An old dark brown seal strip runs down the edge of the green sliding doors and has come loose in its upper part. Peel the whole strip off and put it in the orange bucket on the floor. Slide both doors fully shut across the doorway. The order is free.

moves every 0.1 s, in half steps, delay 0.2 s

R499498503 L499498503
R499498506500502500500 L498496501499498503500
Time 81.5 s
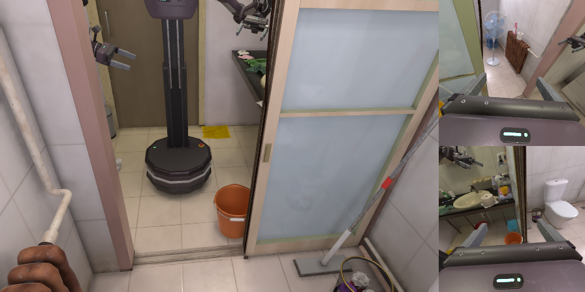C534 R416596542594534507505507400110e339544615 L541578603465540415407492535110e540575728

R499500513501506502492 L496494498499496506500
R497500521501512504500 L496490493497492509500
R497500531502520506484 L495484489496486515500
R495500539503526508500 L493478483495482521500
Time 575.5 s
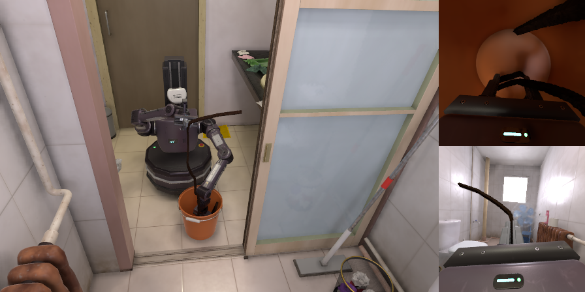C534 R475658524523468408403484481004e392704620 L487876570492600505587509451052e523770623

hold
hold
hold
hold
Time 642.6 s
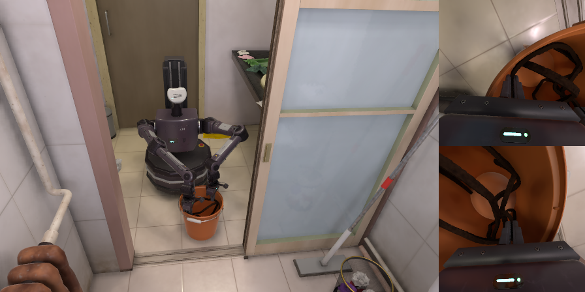C534 R471839553506600497480498402004e416747608 L506839589502600502462503408004e545736639

L496500493
L497498492
hold
hold
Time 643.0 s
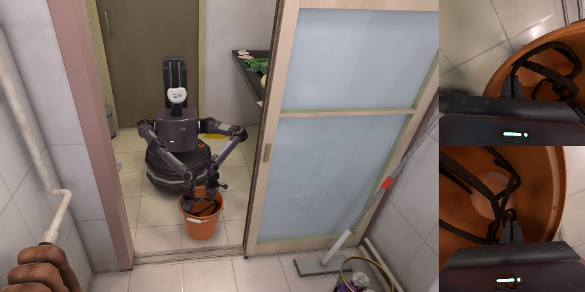C534 R471839553506600497480498402004e416747608 L505839587502600503462503408017e544736638

hold
hold
L498488501
L498478501
L500472500
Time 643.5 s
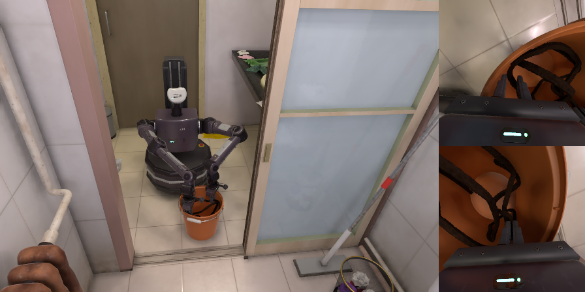C534 R471839553506600497480498402004e416747608 L505838587502600503462503408022e544736638

L500470500
L500454500
L500438500
L500428500
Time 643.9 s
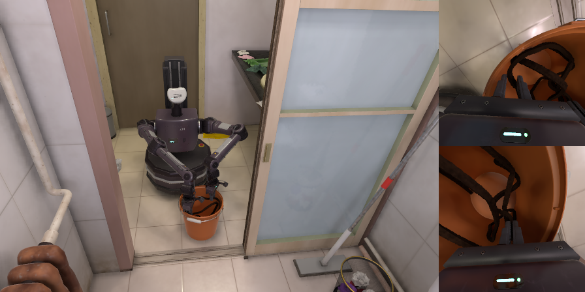C534 R471839553506600497480498402004e416747608 L505831587502600503462503408022e545733640

L498428501e497470514
L498428501e490460514
L498434501e486452515
L500458500e488468508
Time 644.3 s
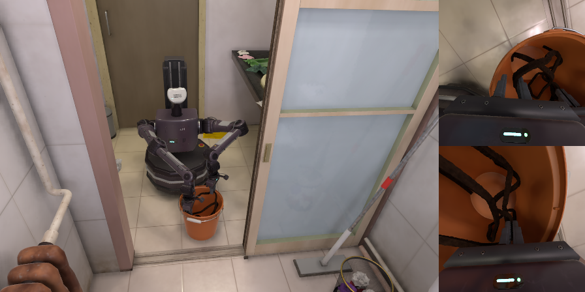C534 R471839553506600497480498402004e416748608 L505816587502600503462503408022e544725644

Le494490502
hold
hold
hold
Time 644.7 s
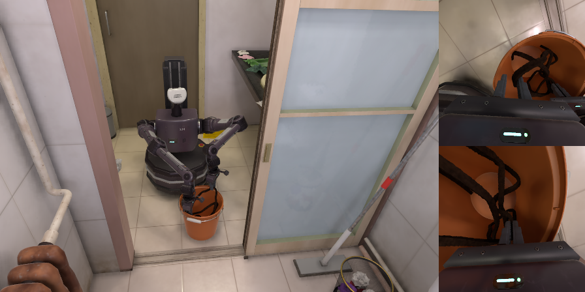C534 R471839553506600497480498402004e416748608 L505811587502600503462503408022e543721645

hold
L497518499500500500522
L498540497
L499548496
L497546495
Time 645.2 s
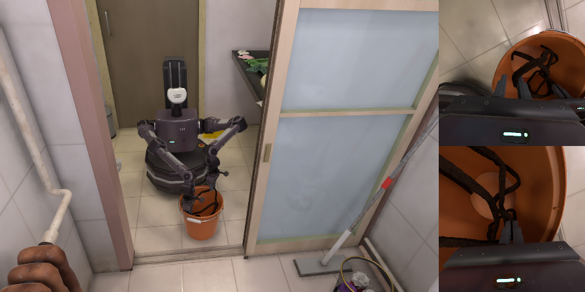C534 R471839553506600497480498402004e415748608 L505815587502600503462503408022e543723644

L497548495
L497548495
L497548495
L497542495
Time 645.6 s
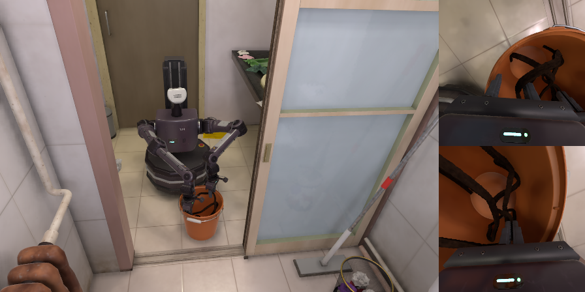C534 R471839553506600497480498402004e415748608 L504826585502600503462504408044e542728640

L499526498
hold
hold
hold
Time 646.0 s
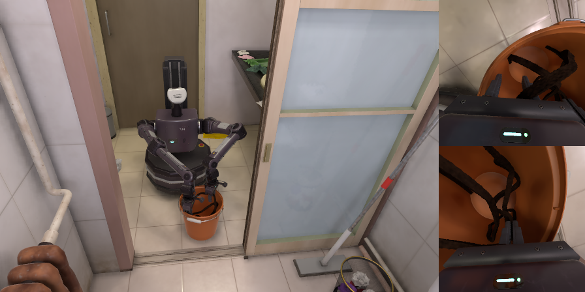C534 R471839553506600497480498402004e416748608 L504832585502600503462503408044e542732638

hold
L494486499500508500496e492486498
L490476500500516500500
L487472499499518498500
L488472501500516500500
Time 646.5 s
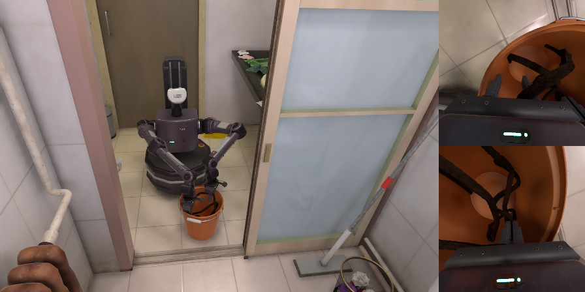C534 R471839553506600497480498402004e416748608 L503830585502600503456503410044e541729638

L490472500500516500500
L490472500500518500500
L488472501500518500500
L490474500500516500500
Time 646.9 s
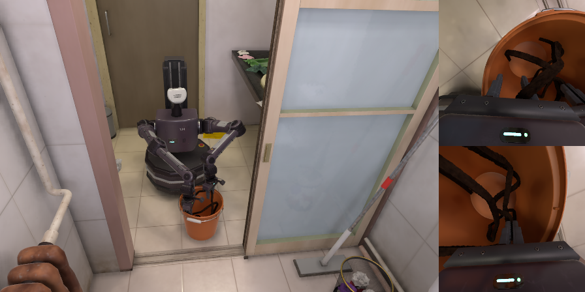C534 R471839553506600497480498402004e416748608 L501824584502600502445503416040e539726639

L494484499
L497494499
hold
hold
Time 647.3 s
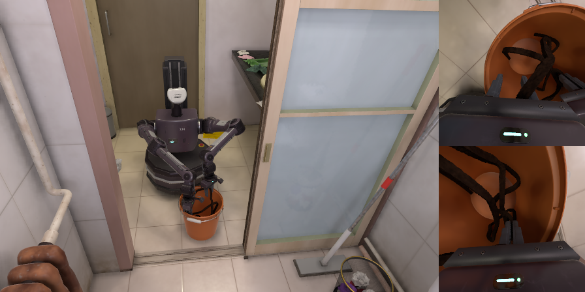C534 R471839553506600497480498402004e416748608 L499821584502600502439503421040e539724639

hold
L495500496490500507500
L490502490480502513500
L488500486476502518500
L488500486476500518500
L488498486476500518500
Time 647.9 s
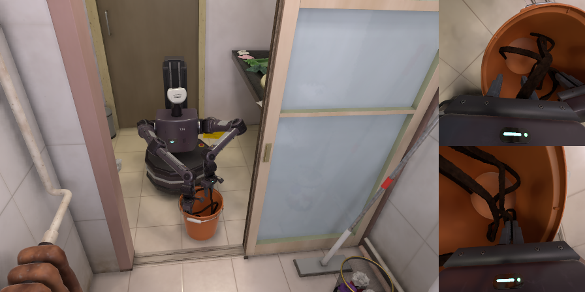C534 R471839553506600497480498402004e416748608 L498821583495600493439491421040e545726644

L487498485476500518500
L488496486476500518500
L488494486477500516500
L488494486477500516500
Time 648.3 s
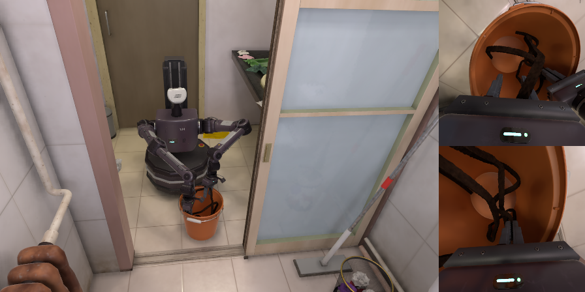C534 R471839553506600497480498402004e415748608 L495821579481595475442469425040e554732652

L488496486476500518500
L489494488476500518500
L489492488476500518500
L489490488476500518500e524542539
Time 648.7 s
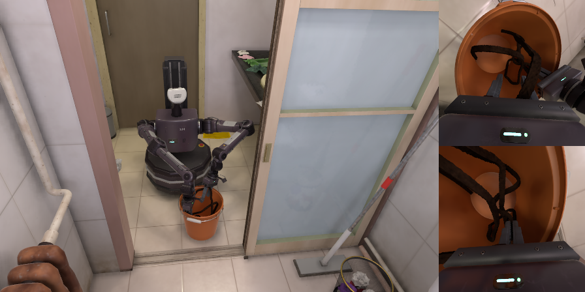C534 R471839553506600497480498402004e415748608 L493820576469586459447449432040e560739661

L490490490478500517500e518536534
L496492493487500509500e510518518
L499496498495500503500
hold
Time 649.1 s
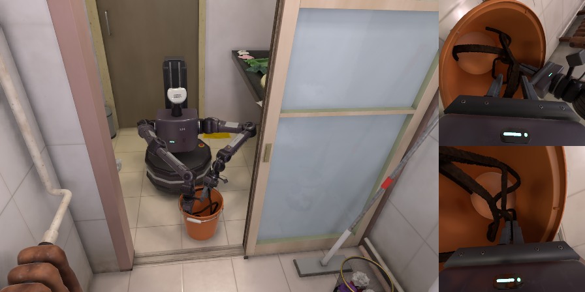C534 R471839553506600497480498402004e416747608 L491819574459574446455432442040e564745668

hold
hold
L493508493
L488518486
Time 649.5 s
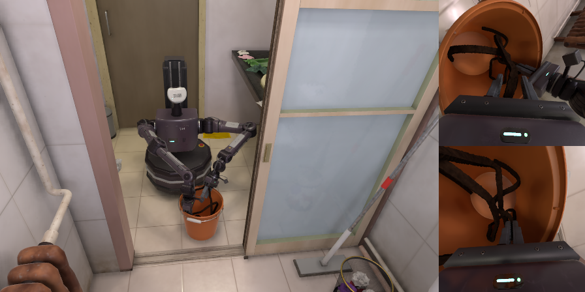C534 R471839553506600497480498402004e416747608 L491819573459573445455431443040e565745668

L487520485
R499500503498498501524 L489516488
L493508493
R501498504499500498500
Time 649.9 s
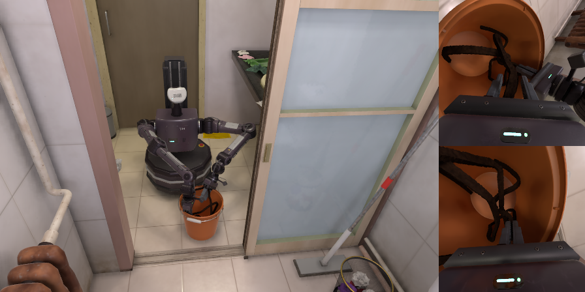C534 R471839553506600497480498402004e416747608 L489822571458573446455432442040e563746663

R501498512
R502498513
R501498509
hold
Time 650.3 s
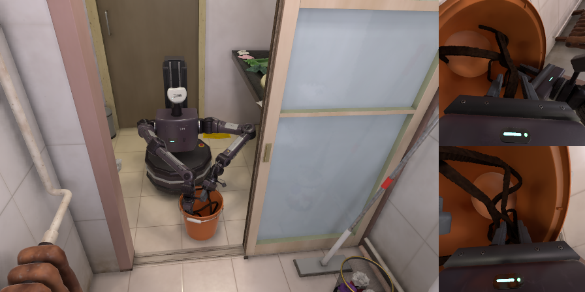C534 R472839555507600496480498402028e414746607 L488823570458573445455431442040e563746662

L500500500
hold
hold
hold
